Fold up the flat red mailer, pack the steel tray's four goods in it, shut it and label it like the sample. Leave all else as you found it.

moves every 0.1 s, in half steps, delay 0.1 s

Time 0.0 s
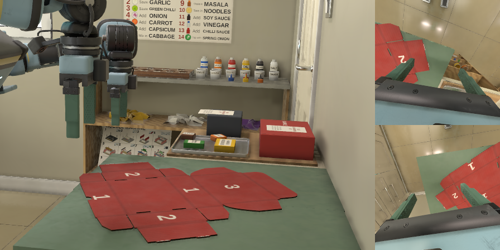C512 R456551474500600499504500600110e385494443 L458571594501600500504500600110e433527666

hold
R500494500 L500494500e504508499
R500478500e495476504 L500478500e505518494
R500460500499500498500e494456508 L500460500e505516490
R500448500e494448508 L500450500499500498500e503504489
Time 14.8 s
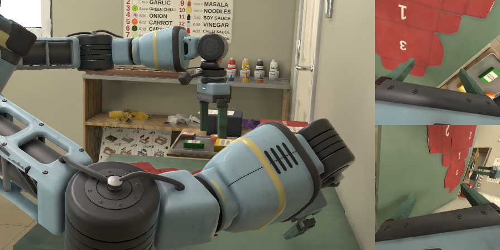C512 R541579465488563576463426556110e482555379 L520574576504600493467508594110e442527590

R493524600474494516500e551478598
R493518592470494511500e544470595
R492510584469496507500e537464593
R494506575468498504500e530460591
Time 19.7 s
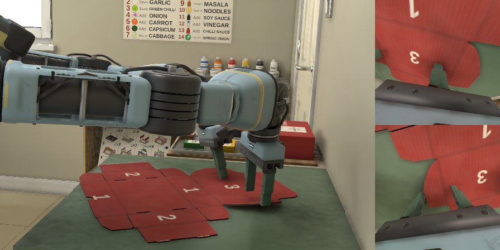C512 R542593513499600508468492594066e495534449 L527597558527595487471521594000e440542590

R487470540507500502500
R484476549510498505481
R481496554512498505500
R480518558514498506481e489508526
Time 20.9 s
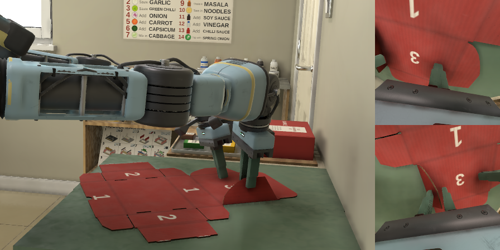C512 R538590523500599512468489594024e492533457 L527597558527595487471521594000e440542590

R519496467489502472500
R509500487497500489500
hold
R502502501500500500500
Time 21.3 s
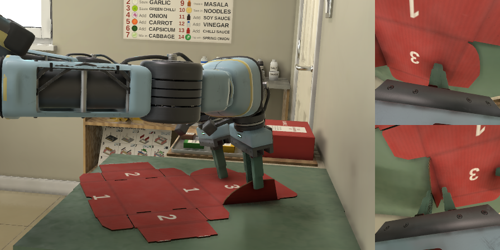C512 R541589517516598506467500594024e496530447 L527597558527595487471521594000e440542590

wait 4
R504504501
R505506503
R505506503
hold
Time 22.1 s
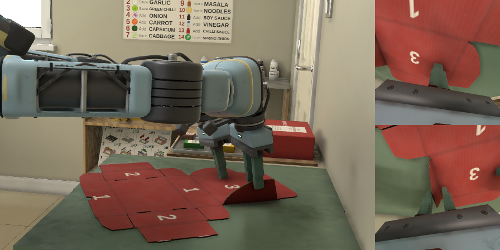C512 R541589517516598506467500595024e496530447 L527597558527595487471521594000e440542590

hold
R503502503500500500496 L498494499e499488504
L491464497502500499500
R502500501500500500496 L467454487508498491500
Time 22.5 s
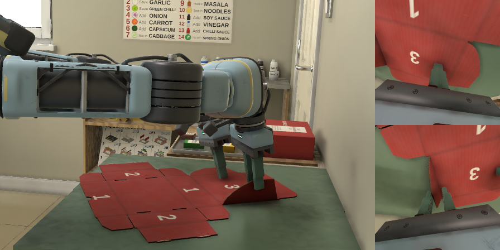C512 R542589518516598506467500595020e496530447 L527597558526596487471520594000e440541590

R500498500 L439468477514496485500
R498500501498500501496 L420484470517494480500
L412492464519494480500
R500502500500500500497 L404494460520496477500e468492533
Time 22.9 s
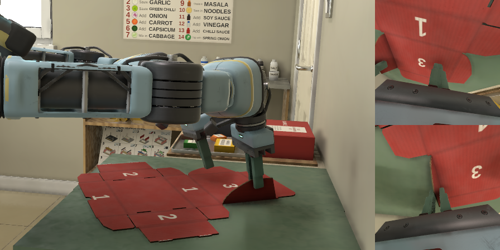C512 R542589518516599506467500594012e495530448 L516589553536593497470515594000e433538599

Re500494500 L399494457520496477500e479494521
R500500500500500500497 L397494456520494477500e492502507
L399494456520494477500e506512492
L407504457518496478500e516522483
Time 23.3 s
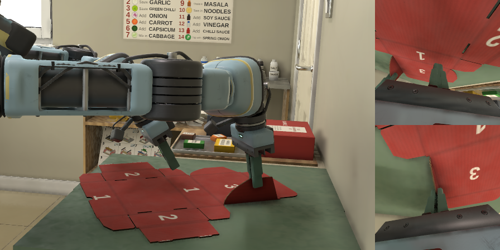C512 R542589518516598506467500594002e495529448 L495588544551585512468505595000e428537604

L421516459513496479500e522530475
R500502500500500500497 L433526464509498483500
L447530470506500486500
L464532478503500491500
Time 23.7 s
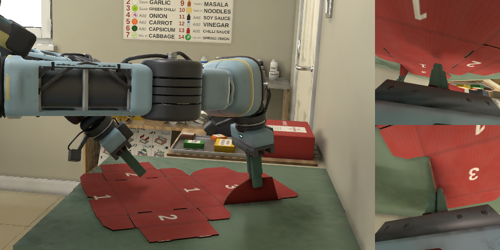C512 R542589518516599505467500594002e495529448 L477590536563574522466501594000e432543599

R500502500500500500506 L483530491503500495500
L496522499502500499500
L500512500
hold
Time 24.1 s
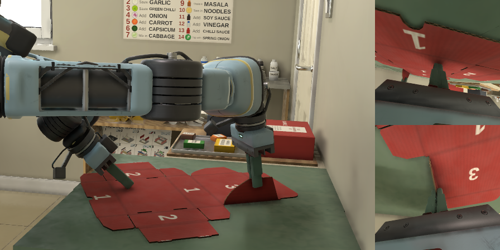C512 R542589518516599505467500594002e495529448 L472596533567570524466500594000e433549596

hold
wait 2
R495486497501500498500 L502510499
R486468496503500491500 L502514499
R474448491504500486500 L502516499
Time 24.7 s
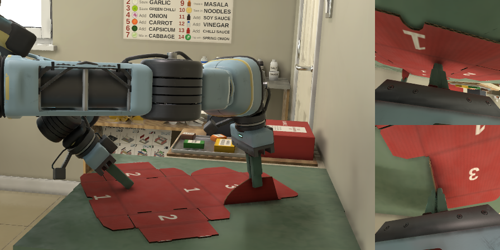C512 R542588518517598506467500595002e496529447 L472596533567570524466500594000e433549596

R461440489506500486500e511456447
R447432483507498481506
R433430479508498479500
R419438474509500476500
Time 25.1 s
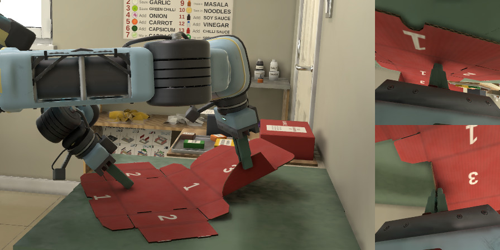C512 R534576515531595510467501595003e498520435 L472596533568570524466500594000e433549596

R410448471508498477500e499458448 Le500504500
R401464470508498477500e496464459
R396482469508498477500e496478474
R398502468508498477500e497488490
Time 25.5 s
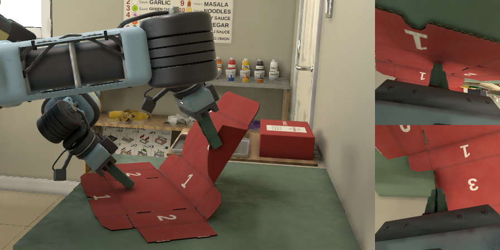C512 R516565509549586517468500595003e498512424 L473596533568569524466501594000e433549596

R400518468508498477500e499498509
R405534470506498479500e502514527
R415546476506498479500e505522543
R431552479507500481500
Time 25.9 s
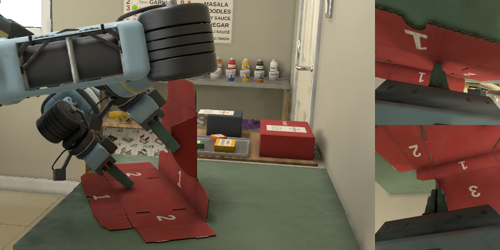C512 R493568501565572523467500595003e498512427 L473596533568569524466501594000e433549596

R445556483505500484500
R457554488504500486500e498536557
R464554490505498488500e490516564
R472552492505498488500e490518557
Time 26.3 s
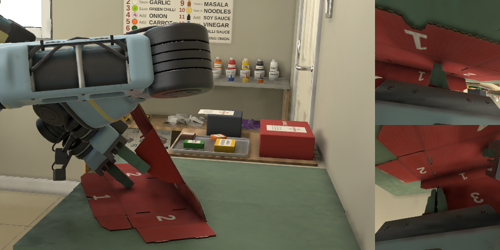C512 R482577497574563525468500595003e498518437 L473596533568569524466501594000e433549596

R479546494503498491500e491532545
R489530497503500495500
R501508502500500500500
R521476508497498511500
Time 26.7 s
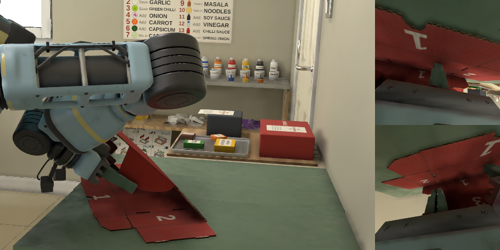C512 R477585496579556527468500595003e496523447 L473596533568569524466501594000e433549596

R540448513493498519500
R553434517494500521500e506430423 Le497504503
R561436521494500521500e500436425
R568442525494500521500e498456432
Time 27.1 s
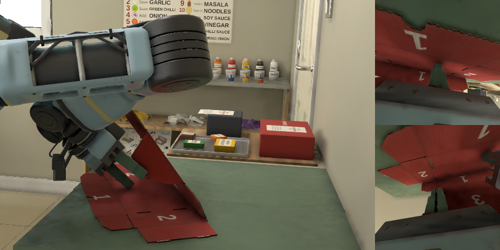C512 R484576498572565525467500594003e497513436 L473596533568569524466501594000e433549596

R573450526494500521500e500484444
R575464525494500521500
R573478526493500519500
R573486526495500516500
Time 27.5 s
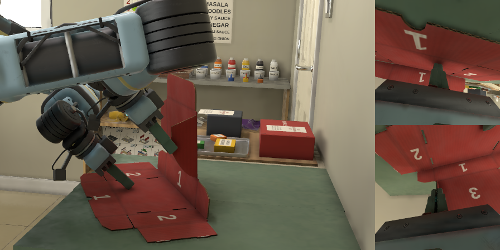C512 R498566503560577521467500594003e497508423 L473596533568569524466501594000e433549596

R566490524495500516500
R542494514
hold
R502498501
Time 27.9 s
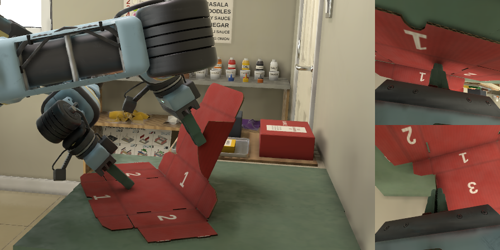C512 R511563507550585518467500594003e498508423 L473596533568569524466501594000e433549596

R501498502
R502498501500500500511
R502498501
R502500499500500500520
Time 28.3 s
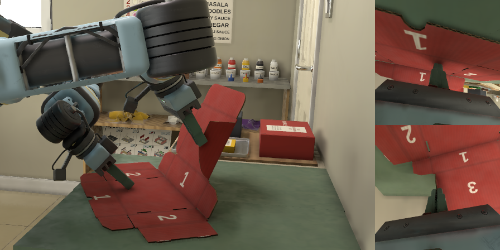C512 R511563507551584518467500594004e498509423 L473596533568569524466501594000e433549596

R490502495499500498500e498490499
R473502487497496497503
R436502474493490496500
R402506461489482497505e496484493
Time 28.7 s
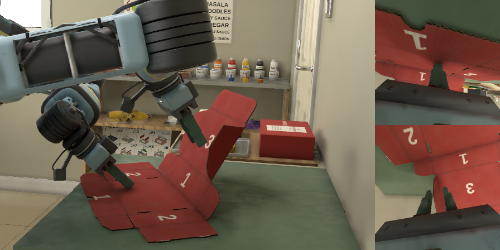C512 R509563506552584518466501594028e497507422 L473596533568569524466501594000e433549596

R389512452480468498500e496480493
R393522449471454502504e495484497 L501510502500502508500
R401530457466444506500e497492505 L507488504506516521500
R411536469463438509503e500498515 L519464507512534532500
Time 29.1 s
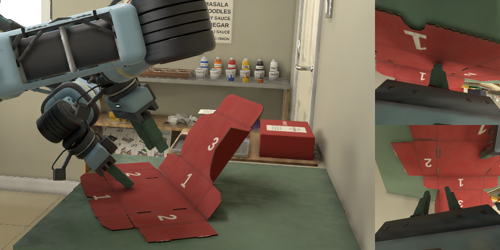C512 R487566496549585518446514583036e496504421 L473596533567570524467500594000e433549596

R423540488464436513500e502506527 L524460503508548527500
R434544503467436516500e504514532 L520480498501558518500
R441544514470434519500e501516537 L518494499496564514500
R446546516472434519504 L518500499493566512500
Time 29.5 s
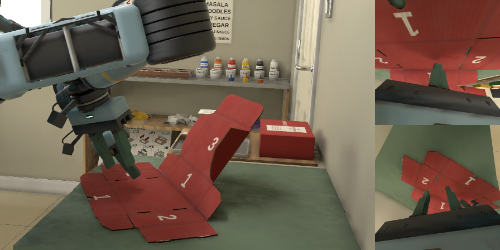C512 R470574493534593514414525545039e496505426 L477590533558581508500491600000e429536603

R452548521474438516500 L516500499493566512500
R461548524476442516500 L515500500493566512500
R476548532483452513500 L514500498493562511500e479466515
R489550539489460512500 L512500498492560509500e490464507
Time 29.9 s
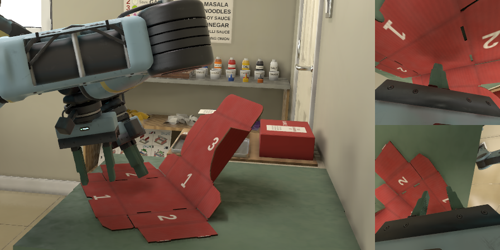C512 R460584497517598507402518496043e497510436 L480590533547586478547497588000e419530612

R497548539492468509500 L511500501494558508500e500474500
R499544532495476506500 L511500503495558510500e510494493
R501538523497484503500 L510508499495556504500
R502530512 L511524495497556490500
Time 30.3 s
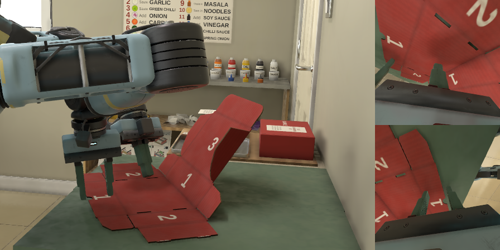C512 R458594505509600503405510471043e496518444 L483590534527587458579505561000e418525612

R499522502500498500500 L506538494498544486500
R499510498 L503534495499524490500
L499524498501508496500
L500512500
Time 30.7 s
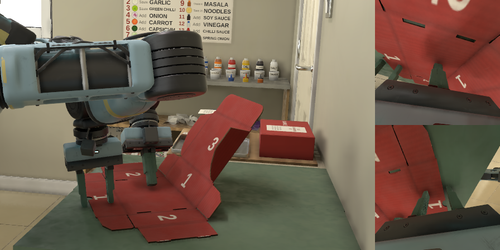C512 R458598507509600503406509468043e496520445 L485596532518585450594500534000e420532611

hold
hold
R500506500 L501514502
L501520502
R507504502 L501526502
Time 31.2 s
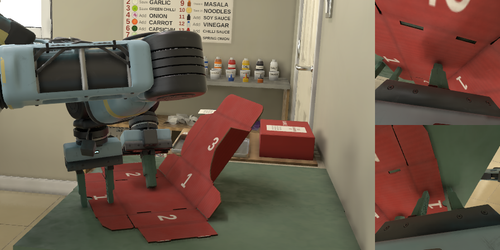C512 R458598507509600503406509468043e496520445 L485596532518584450594500534000e420532611

R516506505 L500532500
R523506508
R530504510
R525504507
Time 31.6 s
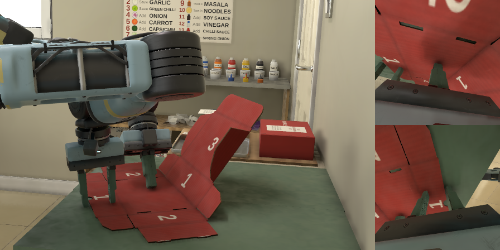C512 R459598507508600502406508467045e496521445 L485596532519584449594499534000e420533611

hold
R518496505
R519484507
R519472509
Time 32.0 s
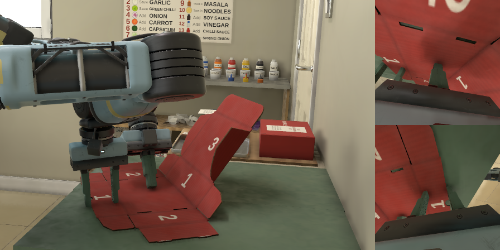C512 R461598507507600502406507467045e496521444 L485596533520584449594499534000e420533611

R522466510
R529464512 L496532499
R529464512e500468492
R493482498504500493500e495474504 Le507504496
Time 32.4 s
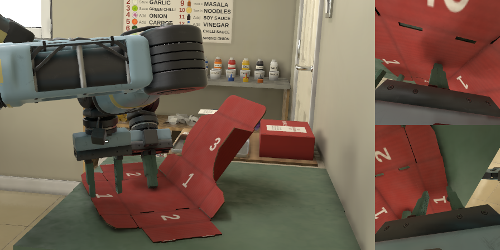C512 R464592508508600502406509467044e496517443 L485596533520584449594498534000e420533611

R462500486504500486500
R463522488505500488500
R479540492
R499536498501500498500
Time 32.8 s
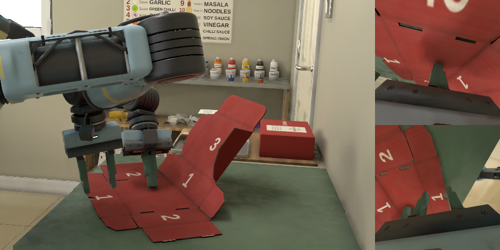C512 R459591507515599505407516468043e495514446 L485596533520584449594498534000e420532611

R514528504501500498500
R523512508501500496500
R526496509501500496500
R526482509503500495500
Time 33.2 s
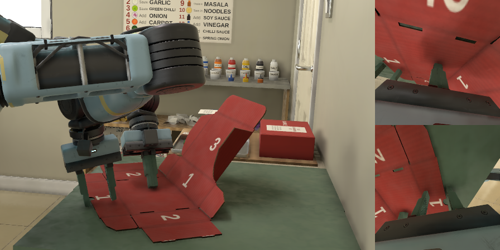C512 R460597507518598506407519468043e495518447 L485596533520584449594498534000e420532611

R524474509503500495500
R526470509
R528468510
R532468509497500505500
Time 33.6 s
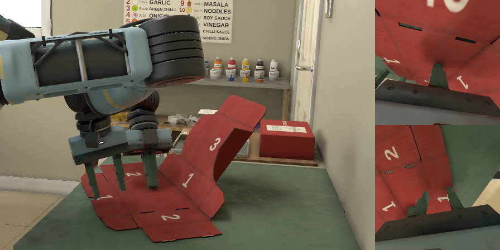C512 R465592509521597507408522468043e495514445 L485596533520584449594498534000e420532611

R533470511497500509500e500482485
R538480514
R542492514499500504500
R546504515
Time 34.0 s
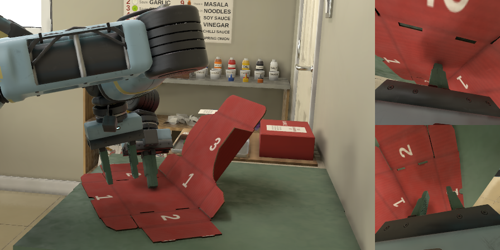C512 R472586511517598506407518468043e496511442 L485596533520584449594498534000e420532611

R545512516
R540520513
R532522509
R521514506
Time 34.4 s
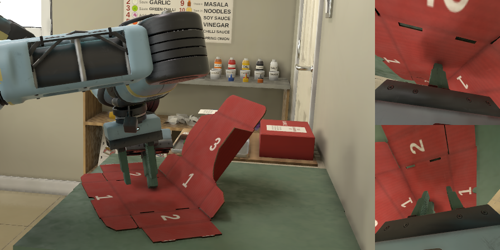C512 R480587514516599506407517468043e496514441 L485596533520584449594498534000e420532611

R505504503
R484490496
R467482489
R458484486e496480501
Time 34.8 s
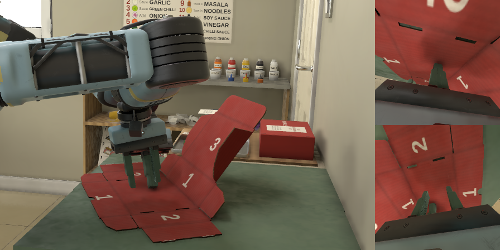C512 R481588514516599506407517468043e496515441 L485596533520584449594498534000e420532611

R458492486e495484506
R474498491e497492505
hold
R502502501
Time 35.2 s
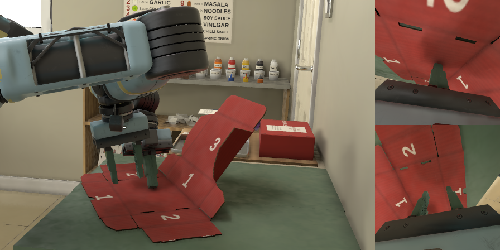C512 R473586512516598506407517468043e496512441 L485596533520584449594498534000e420532611

hold
R493504498
R453512483 L496534499
R415524469499498502500
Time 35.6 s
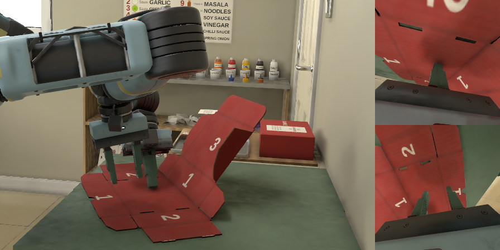C512 R472586511516599506407517468043e496512441 L485596533520584449594498534000e420531611

R427542472496496507500e499522519
R464556486494498514500e503534510
R491552497
R502536501
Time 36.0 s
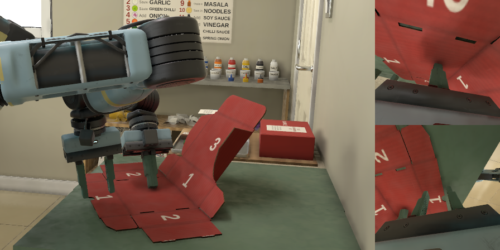C512 R458594506511599504407512466043e496517445 L485596533520584449594498534000e420532611

R511518503
R521508506
R530508510
R535506510
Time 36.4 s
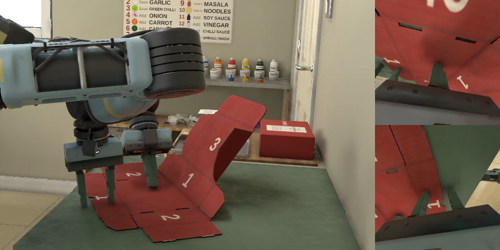C512 R459598507508600503406508466045e496520444 L485596533520584449594498534000e420532611

R528506508
hold
hold
R516504505
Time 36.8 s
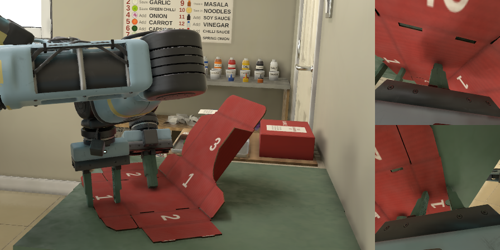C512 R461598507507600503406508466045e496520444 L485596533520584449594498534000e420532611

R518504505
R521502506
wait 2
R519500507
hold
L493534498
hold
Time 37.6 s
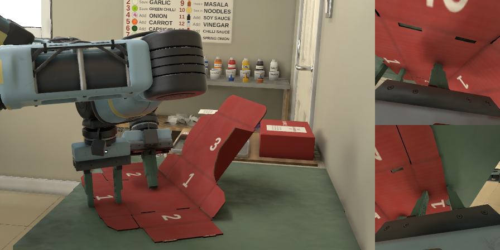C512 R462598507507600502406507466046e496520444 L486596533520584449594498534000e420532611

R519492507
R521482508
R522474510503500495500
R524470511
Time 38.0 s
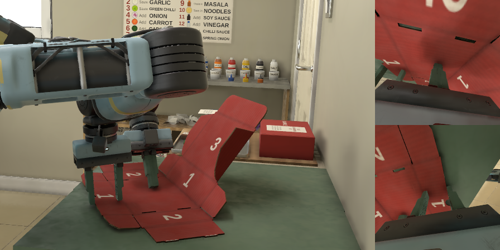C512 R462596507507600502407507465046e496519443 L486596533521584449594498534000e420532611

R531468513
R534468515
R529480512
R509494503e498488501
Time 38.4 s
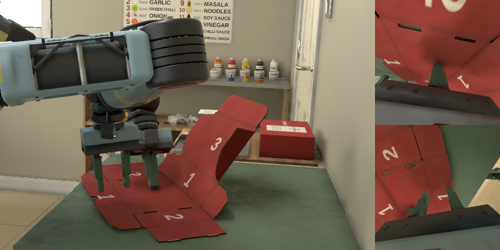C512 R467590509509600503407509465043e496515442 L486596533521584449594498534000e420532611

R502500501500500500500
hold
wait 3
R502500499
R502498499
